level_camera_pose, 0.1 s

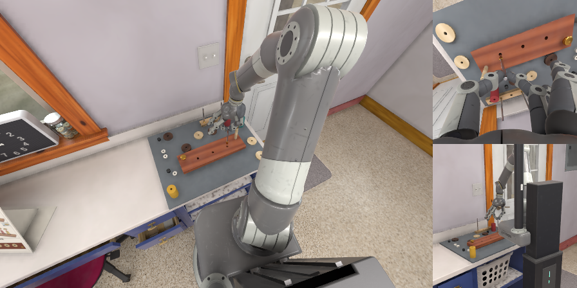R 63 680 566, -11 99 -1, -99 -11 -8, 1, tips 0 -13 175, 30 99 175, 0 11 178, -30 99 175. Base. Head -15 56. Camera 1662, 0 82 57, 100 0 0
R516670392489599499401489492001t500500500i500500500m500500500r500500500 B500500500 E500500

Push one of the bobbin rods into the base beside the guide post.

R516671391489599499401489492000t500525486m500459474 E501500
